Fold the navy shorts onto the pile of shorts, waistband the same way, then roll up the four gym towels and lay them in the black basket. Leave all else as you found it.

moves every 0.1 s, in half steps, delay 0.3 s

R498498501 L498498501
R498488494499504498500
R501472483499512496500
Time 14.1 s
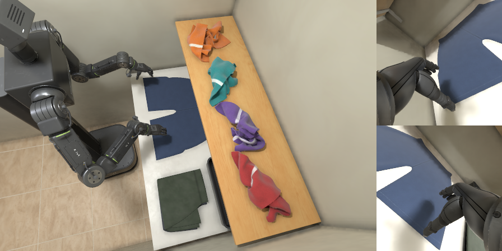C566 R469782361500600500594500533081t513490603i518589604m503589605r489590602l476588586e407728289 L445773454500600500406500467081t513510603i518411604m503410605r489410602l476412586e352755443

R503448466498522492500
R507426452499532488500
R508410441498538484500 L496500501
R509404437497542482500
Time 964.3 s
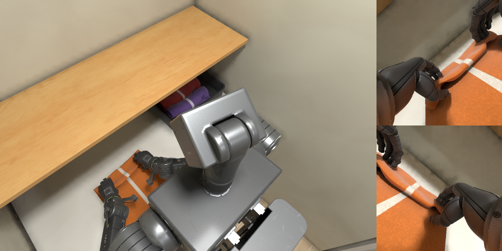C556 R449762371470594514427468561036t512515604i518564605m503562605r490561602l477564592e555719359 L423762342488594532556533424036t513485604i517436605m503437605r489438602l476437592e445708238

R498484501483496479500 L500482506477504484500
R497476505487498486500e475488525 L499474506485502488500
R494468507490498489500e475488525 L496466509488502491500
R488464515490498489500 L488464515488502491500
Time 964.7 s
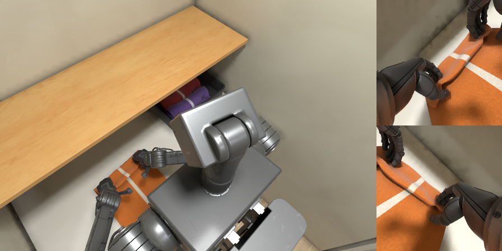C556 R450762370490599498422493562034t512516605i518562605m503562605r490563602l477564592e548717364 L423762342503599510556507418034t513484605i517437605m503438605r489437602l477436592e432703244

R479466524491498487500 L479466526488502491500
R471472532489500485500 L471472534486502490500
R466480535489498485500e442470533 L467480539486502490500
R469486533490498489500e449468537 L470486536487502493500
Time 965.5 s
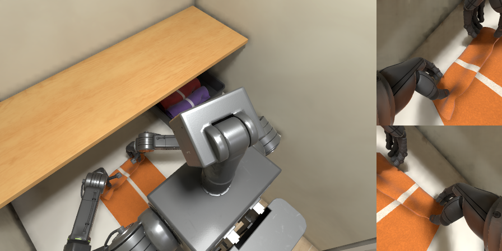C556 R444754376505599485421513560034t512516605i518562605m503562605r490563602l477564592e536711373 L417755348515599494554487417034t513484605i517437605m503438605r489437602l477436592e424699256

hold
hold
hold
R497504505t500501500i500499500m500499500r500499500l500499500 L500504502t500499500i500501500m500501500r500501500l500501500
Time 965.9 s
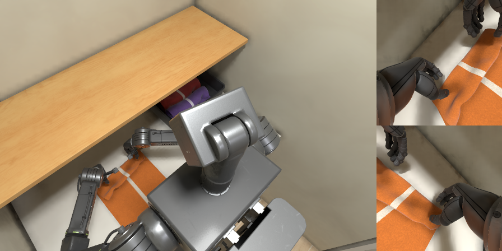C556 R442754378507598484422516560034t512516605i518562605m503562605r490563602l477564592e533708376 L415754350516598492554484417034t513484605i517437605m503438605r489437602l477436592e423699259

R494510509 L497512503
R488518514e485488511 L494520507
R485526517e481484516 L494528509
R490532514e484486514 L496534507
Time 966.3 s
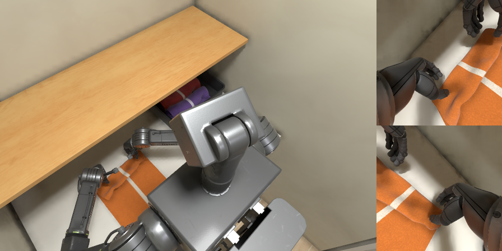C556 R441754379507598484421515560033t512516605i518562605m503562605r490562602l477564592e533708376 L415754350516598492554484417033t513484605i517438605m503438605r489438602l477436592e423699259

R496536509 L499538504
R499536504 L502536500
R502534500 L502532499
R502528499 L502526499
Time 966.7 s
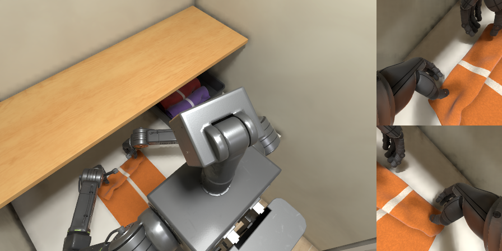C556 R439758381507598484421516560032t513517605i518562605m503562605r490562602l477563592e531707377 L414759352516598492554484417032t513483605i517438605m503439605r489438602l476436592e424700261

R502522499 L502518500
hold
R502506500 L502504500
hold
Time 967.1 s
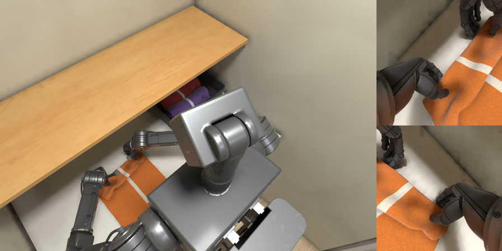C556 R439764381507598484421516560032t512517605i518561605m503562605r490562602l477563592e530707376 L414764352516598492554484417032t513483605i517438605m503439605r489438602l476436592e425702262

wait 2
Rt500501500i500499500m500499500r500499500l500499500 Lt500498500i500502500m500501500r500501500l500502500
Rt500505500i500495500m500495500r500495500l500495500 Lt500494500i500506500m500505500r500505500l500505500
Rm500495500 Ll500506500
Rt500505500i500495500m500495500r500495500l500495500 Lt500494500i500506500m500505500r500505500l501505500
Rt500506500i500495500m500495500r500495500l500495500 Lt500493499i500506499m500505500r500505500l501505500
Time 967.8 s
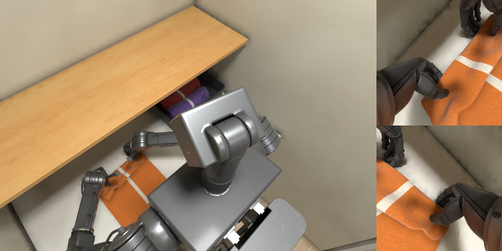C556 R439765381507598484421516560032t512517605i518561605m503561605r490562602l477563592e530707376 L414765352516598492554484417032t512483605i517439605m503439605r489438602l476437592e426702262

Rt500506500i500495500m500495500r500495500l500495500 Lt500493499i500506500m500505500r500505500l500505500
Rt500507500i500495500m500495500r500495500l500495500 L500502500t500493499i500505500m500505500r500505500l500505500
Rt500507499i500495500m500495500r500495500l500495500 Li500505500m500505500r500505500l500505500
Rt500504499i500495500m500494500r500495500l500495500 Lt500499500i500506500m500505500r500505500l500505500
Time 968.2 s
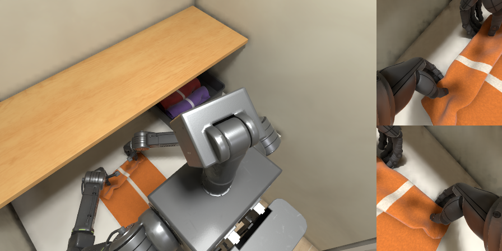C556 R439765381507598484421516560023t512519605i518555605m503555605r490555602l477557592e530707376 L414765352516598492554484417022t512480605i517446605m503445605r489444602l477443592e426702262

Ri500494500m500494500r500495500l500495500 Li500506500m500505500r500505500l500505500
Ri500493499m500493499r500495500l500495500 Li500506500m500505500r500505500l500505500
Ri500493499m500493499r500495500l500495500 Li500507499m500505500r500505500l500505500
Ri500494499m500493499r500495500l500495500 Li500507498m500506500r500506500l500505500
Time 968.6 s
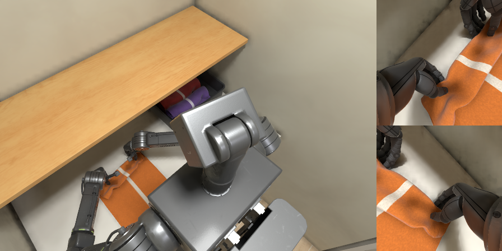C556 R439765381507598484421516560017t512521605i518550606m503550606r490549602l477551592e530707376 L414765352516598492554484417015t512479605i517451606m503451605r489451602l477450592e426702262

Ri500495499m500494499r500495500l500495500 Lm500506499r500506500l500505500
Ri500496499m500495499r500495500l500495500 Lm500506500r500505500l501504500
Ri500497499 Lt501482496i499506498m501503498
Rt501516496i499496498m501497498 Lt503467487i498514493m501506496
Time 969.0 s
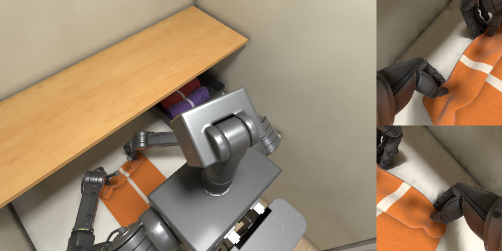C556 R439765381507598484421516560009t513521605i518543605m503543606r490543602l476544592e530707376 L414765352516598492554485417010t513480605i517459605m503457606r489457602l476456592e426702262

Rt503532487i498488494m501493495 Lt506455475i497522487m501509493
Rt506544476i498481489m501489492 Lt506457475i497523486m501511493
hold
Rt506541476i497480488m502488493 Lt506458475m501511493
